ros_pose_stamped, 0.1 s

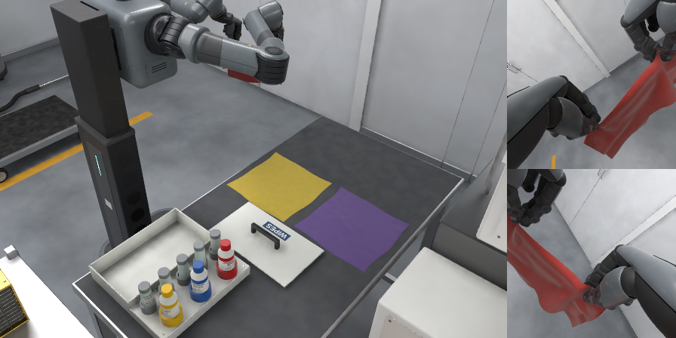R 531 -170 250, 3 0 -100, 83 56 2, 0, tips 15 40 124, 24 53 125, 6 50 126, -14 43 56. L 469 -22 257, 0 0 -100, -99 -17 0, 0, tips 15 -44 123, 24 -51 124, 6 -51 125, -14 -43 56. Base. Camera -702 -1332 1039, 54 56 -63, 71 -70 0
right_pose: {position: {x: 0.5313, y: -0.1702, z: 0.2497}, orientation: {x: 0.469, y: 0.883, z: 0.007, w: 0.013}}
right_gripper: {position: 0.0000}
right_thumb: {thumb_x: 0.0148, thumb_y: 0.0400, thumb_z: 0.1241}
right_index: {index_x: 0.0240, index_y: 0.0527, index_z: 0.1252}
right_middle: {middle_x: 0.0056, middle_y: 0.0503, middle_z: 0.1260}
right_ring: {ring_x: -0.0136, ring_y: 0.0428, ring_z: 0.0562}
left_pose: {position: {x: 0.4686, y: -0.0224, z: 0.2571}, orientation: {x: 0.765, y: -0.644, z: 0.001, w: 0.001}}
left_gripper: {position: 0.0000}
left_thumb: {thumb_x: 0.0150, thumb_y: -0.0443, thumb_z: 0.1229}
left_index: {index_x: 0.0239, index_y: -0.0512, index_z: 0.1236}
left_middle: {middle_x: 0.0056, middle_y: -0.0507, middle_z: 0.1253}
left_ring: {ring_x: -0.0135, ring_y: -0.0426, ring_z: 0.0561}
base: {forward: 0.0000, left: 0.0000, turn_left: 0.000}

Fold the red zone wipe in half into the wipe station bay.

right_pose: {position: {x: 0.5330, y: -0.1702, z: 0.2488}, orientation: {x: 0.469, y: 0.883, z: 0.006, w: 0.012}}
right_thumb: {thumb_x: 0.0215, thumb_y: 0.0750, thumb_z: 0.1071}
right_index: {index_x: 0.0229, index_y: 0.0352, index_z: 0.1174}
right_middle: {middle_x: 0.0056, middle_y: 0.0319, middle_z: 0.1145}
right_ring: {ring_x: -0.0135, ring_y: 0.0428, ring_z: 0.0562}
left_pose: {position: {x: 0.4703, y: -0.0224, z: 0.2563}, orientation: {x: 0.765, y: -0.644, z: 0.000, w: 0.002}}
left_thumb: {thumb_x: 0.0218, thumb_y: -0.0741, thumb_z: 0.1065}
left_index: {index_x: 0.0232, index_y: -0.0380, index_z: 0.1174}
left_middle: {middle_x: 0.0056, middle_y: -0.0350, middle_z: 0.1159}
left_ring: {ring_x: -0.0134, ring_y: -0.0426, ring_z: 0.0560}
base: {forward: -0.0349, left: 0.0000, turn_left: 0.000}
